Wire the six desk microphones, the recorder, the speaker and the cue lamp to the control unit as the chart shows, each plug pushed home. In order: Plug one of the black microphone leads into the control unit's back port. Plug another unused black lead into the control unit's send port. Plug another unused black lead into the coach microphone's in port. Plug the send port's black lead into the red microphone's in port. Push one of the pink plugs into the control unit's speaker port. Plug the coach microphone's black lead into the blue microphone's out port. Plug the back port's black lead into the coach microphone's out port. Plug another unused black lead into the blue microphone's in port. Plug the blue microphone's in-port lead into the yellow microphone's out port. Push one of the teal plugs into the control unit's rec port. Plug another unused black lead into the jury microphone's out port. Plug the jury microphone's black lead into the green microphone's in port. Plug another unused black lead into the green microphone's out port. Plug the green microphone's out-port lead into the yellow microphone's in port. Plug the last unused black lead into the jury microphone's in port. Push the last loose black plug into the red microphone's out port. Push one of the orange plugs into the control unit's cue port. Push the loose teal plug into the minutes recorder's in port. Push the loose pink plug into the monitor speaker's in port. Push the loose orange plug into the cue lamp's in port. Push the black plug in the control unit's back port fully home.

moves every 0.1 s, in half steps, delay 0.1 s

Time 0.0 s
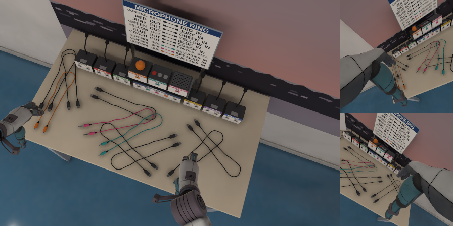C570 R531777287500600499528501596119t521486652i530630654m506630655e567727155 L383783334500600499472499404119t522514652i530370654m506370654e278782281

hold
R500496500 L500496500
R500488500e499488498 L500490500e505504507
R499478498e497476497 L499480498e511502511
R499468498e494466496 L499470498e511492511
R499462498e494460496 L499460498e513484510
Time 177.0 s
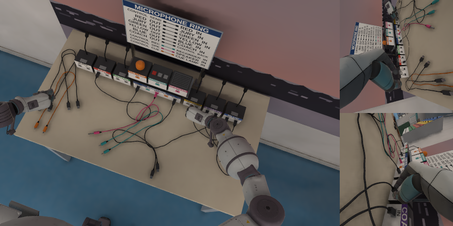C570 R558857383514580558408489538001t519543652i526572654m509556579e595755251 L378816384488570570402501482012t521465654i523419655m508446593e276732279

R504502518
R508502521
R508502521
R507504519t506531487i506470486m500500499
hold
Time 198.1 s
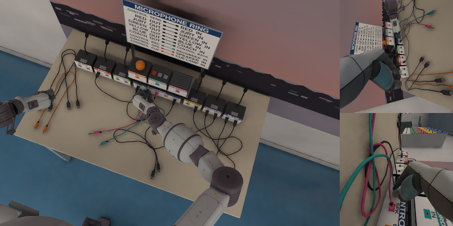C570 R493858407524555580407490534000t519546653i524572656m509556579e570775278 L378816384488570570402501482012t521465654i523419655m508446593e276732279

Rt505518494i504480493e500500500 Le502490506
Rt504517494i503481493m500500499
Rt505518494i503480493
Rt505522492i503477491e501498502 Le501492504
Rt506525490i505474489
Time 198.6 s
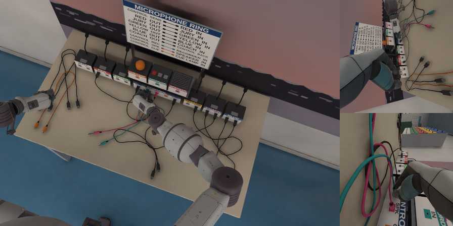C570 R493858407524555580407490534000t520546653i524572656m509556578e570775278 L378815384488570570402501482012t521465654i523419655m508446593e276730280

Rt505521492i504477491
Rt505518494i502480493e501498502 Le501492504
Rt505520493i500476491
Rt507524491i504473489
Rt506518494i504480492e501498502 Le501492504
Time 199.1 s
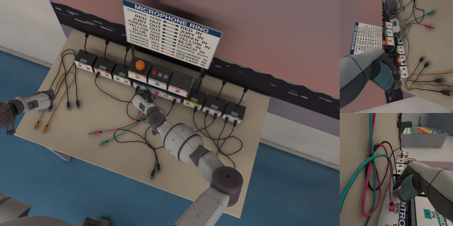C570 R493858407524555580407490534000t520546653i525572656m509556578e570775278 L378816384488570570402501482012t521465654i523419655m508446593e277729281

Rt506516495i502482493
Rt505519493i499478491
Rt506523492i502475490e500502500 Le501492504
Rt507526490i505472488
Rt507525491i505473490
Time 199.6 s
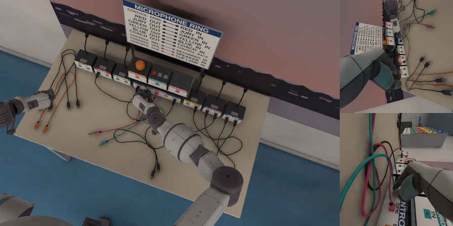C570 R493858407524555580407490534000t520546653i524572656m509556578e570775278 L378816384488571570402501482012t521465654i523419655m508446593e277727282

Rt506519493i504479492e500500500 Le501492504
Rt506523492i504476491
Rt506520493i504479492
Rt506519494i504480493 Le501490502
Rt506518494i503481493
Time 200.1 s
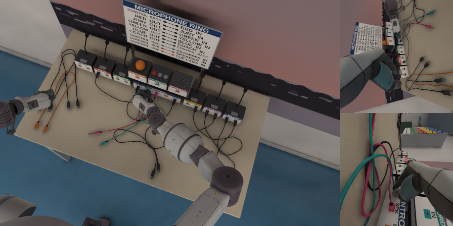C570 R493858407524555580407490534000t520546653i525572656m509556578e570775278 L378815384488570570402501482012t521465654i523419655m508446593e277725282

Rt506521492i503477491
Rt505521493i503478492 Le502492506
Rt506522492i504477491
Rt506525491i504474490 Le503486508
Rt507528489i505471487 L501496502
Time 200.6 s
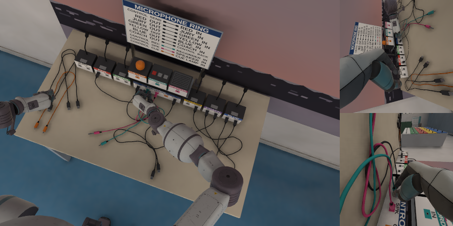C570 R493858407524555580407490534000t521546653i526572656m509556578e570775278 L378815384488570570402501482012t521465654i523419655m508446593e278723283

Rt507531487i504467485
Rt507529488i504468486 Le502492506
Rt508530487i506468486
Rt508534485i506465483 Le503486508
hold
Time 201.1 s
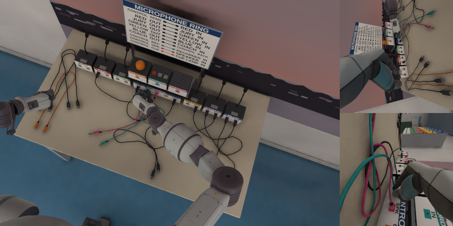C570 R493858407524555580407490534000t520547653i525572656m509556578e570775278 L378816384488570570402501482012t521465654i523419655m508446593e279721285

Rt508533485i506465483 Le502486506
Rt508531487i505467485
Rt508532486 Le503482508
Rt508533485i506465483
Rt509533485 Le506482511
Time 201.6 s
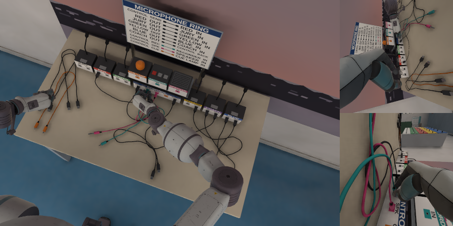C570 R493858407524555580407490534000t520547653i524572656m509556578e570775278 L378816384488570570402500482012t521465654i523419655m508446593e279717286

Rt508531487i506468485
R500500500t508532486i506467484 Le505482509
Rt509533485i507465483 Le505480509
Rt508531487i506468486 Le506476511
Rt509532486i507467485 L500498500e508482510
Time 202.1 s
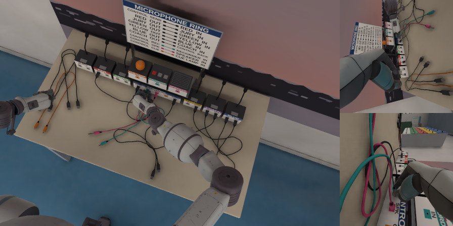C570 R493858407524555580407490534000t520547653i524572656m509556578e570775278 L378816384488570570402501482012t521465654i523419655m508446593e281713289

Rt509533485i507465484 Le508482510
Rt507528489i505471488 Le509480512
Rt507521492i504477491m500501499 Le508480510
Rt506520493i503478492 Le508482510
Rt506516495i502482494 Le511482513
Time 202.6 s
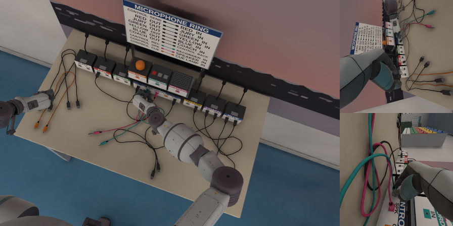C570 R493858407524555580407490534000t520546653i524572656m509556577e570775278 L378816384488570570402500482012t521465654i523419655m508446593e283708291

Rt506517494i503481493m500500501 Le511478513
Rt502508498i501491498 L501500502499504498500
Rt499500500i499500500m500499500 L500504500499510498500
R501500502m500500499 L499508503499518498500
R501498504t500500499i500500499 L499512503497528499500
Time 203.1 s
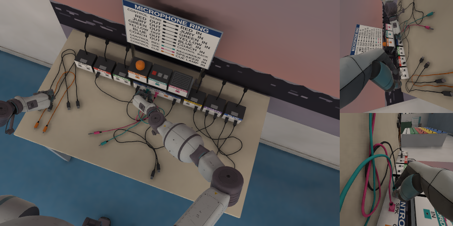C570 R493858407523555580407490534000t520545654i524574656m509556577e570775278 L378816384493571570401501489012t521465654i523419655m508446593e283707291

R499490498t501499499i500500499 L499516503496536500500
R495480493t501498500i500502500m500500501 L501516502496540500500
R495470476500502500500t501495500i500505499m500500502 L501516504496540500500
R498460460t500492500i499507499m500498508 L500516504496540500500
R511456443497504499500t500493500m500496508 L500516504496540500500e494564500
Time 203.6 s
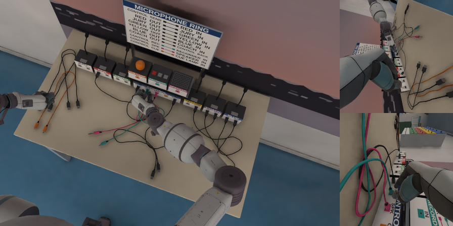C570 R493852402524555580407490535007t521540653i524578655m509556581e574769277 L380820385517573566403502523012t521465654i523419655m508446593e280718289

R524454432496508500500t501496500m500499505 L501516504494540500500
R539454422494510500500i500500501m500500503 L502516506494538500500
R547458414494512500500i500499500m500500503 L500520504494538502500
R552454415494514500500m500500503 L500518506496540501500e514610508
R552454417494514500500m500500503 L502516506494540502500e523610515
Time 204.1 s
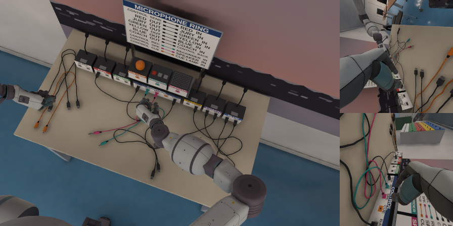C570 R502840382531558575410492544010t522536653i523580655m509553588e587756265 L381824385539575553417504556012t521465654i523419655m508446593e281742289

R558458419494514500500m500500503 L505516507494538502500
R563464422494512500500m500500503e547454431 L505520509495538504500
R570468425494512500500m500501503e545454426 L507516508495540504500
R579472431494512500500e542460418 L509514507495540504500
R584476433494512500500e539466409 L508514510495540504500
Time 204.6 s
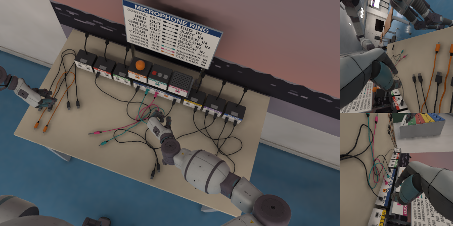C570 R519830361539562568416494554011t522536653i523580655m509554593e600745246 L382828386554577533442505581012t521465654i523419655m508446593e290765296

R587480434496512500500e534468407 L508516510497540503500
R587480436496512500500 L510516509498540505500
R587482434494512500500 L509516507496540506500
R587480436494510500500 L509516507496540506500
R587480436496510500500e517470396 L510514509498540505500
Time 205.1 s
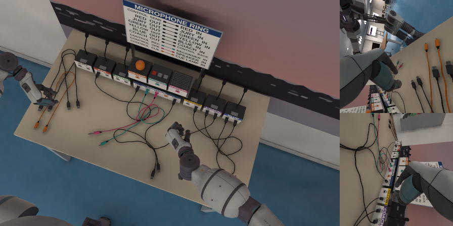C570 R542825344545565561421496562011t522536653i523580655m509554593e607737220 L383833387560579510475507597012t521465654i523419655m508446593e305776310

R587480436496512501500e511470396 L512516508498540505500
R587480434494512502500 L512516508498540507500e552500555
R587478436494512502500 L512514509498540507500e547480557
R587482434494512502500 L511516507500540506500e544470556
R585478437496512501500 L511514507500540504500e545468554
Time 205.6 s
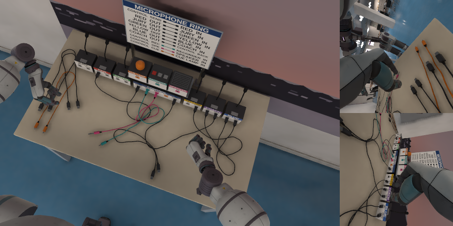C570 R565820327550568554428498569011t522536653i523580655m509554593e608731191 L386837388557581488510508599012t521465654i523419655m508446593e318775323

R587480436494512500500 L509514507500540506500e545466552
R583484437494510500500 L512516504500540506500e543460552
R579482443496510501500 L515514505500540506500e541448553
R564486453496508501500 L515512507502540506500e545440554
R543490467496506501500 L517512506502540506500e550444550
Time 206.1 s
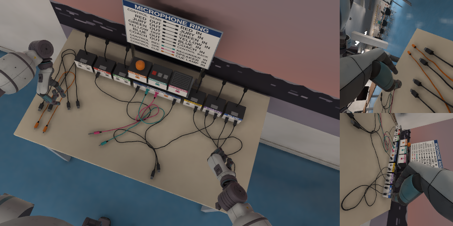C570 R585816311553571547434500575011t522536653i523580655m509554593e603733166 L388841389546583468544509589012t521465654i523419655m508446593e329764337

R524492485 L520506508502540506500e553450546
L522510507501542508500e554458542
R502502499e500498500 L522510507503542508500e554464538
L524508506502540506500e553462534
L525504506503540503500e554458531
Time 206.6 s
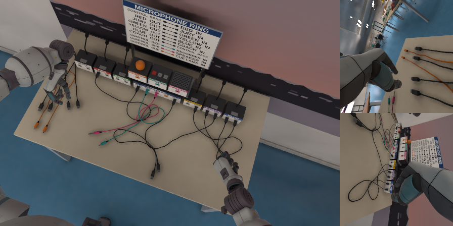C570 R588815309554571545435500576011t522536653i523580655m509554593e602733162 L393843390529585456573510568012t521465654i523419655m508446593e343753347

L525510504504540505500e556460531
L524506508504540505500e557456528
L524510508504540505500e561456527
L524520506504538505500e560464523
L524526506503534503500e554482519
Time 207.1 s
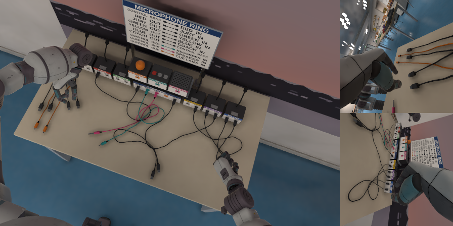C570 R588815309554571545435500576011t522536653i523580655m509554593e602733163 L398846391509587451592512538012t521465654i523419655m508446593e358742354

L521538505503528503500e547506512
L519548506503524503500e541520508
L515544507503518501500
L515540505503514501500
L509522507503508501500
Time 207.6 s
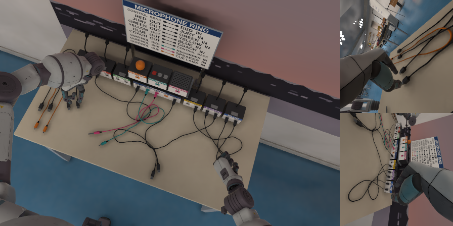C570 R588815309554571545435500576011t522536653i523580655m509554593e602733162 L402857393498587451597513519012t521465654i523419655m508446593e368746356

L507510506
hold
L501500502
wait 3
L500504500500498500500
L501508502502496499500
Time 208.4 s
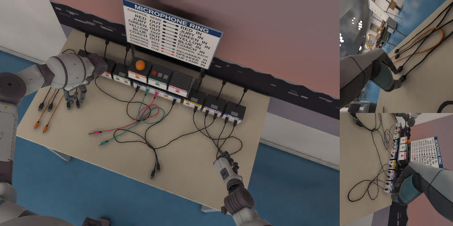C570 R588815309554571545435500576011t522536653i523580655m509554593e602733162 L403858394497588452597513518012t521465654i523419655m508446593e370747357

L501510502502494499500
L500510500
L500510500
L500510500
L501510502
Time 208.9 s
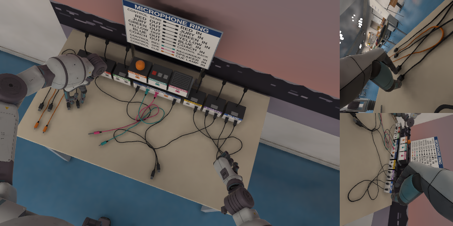C570 R588815309554571545435500576011t522536653i523580655m509554593e602733162 L403861394499588452597513521012t521465654i523419655m508446593e371749356

L500510500
L500510500
L500508500
L500506500
L499500498
